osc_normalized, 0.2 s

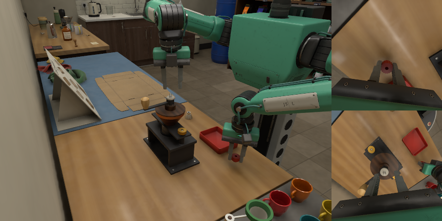R 596 15 274, -5 1 -100, -82 56 5, 38. L 456 208 38, 0 0 -100, 60 -80 0, 27. Base. Camera 1009 592 568, -49 -73 -48, -83 55 1

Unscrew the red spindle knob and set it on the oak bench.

[0.036, -0.002, -0.093, 0.000, 0.000, 0.000, 0.30, 0.000, 0.002, -0.012, 0.000, 0.000, 0.000, 0.99, 0.000, 0.000, 0.000]
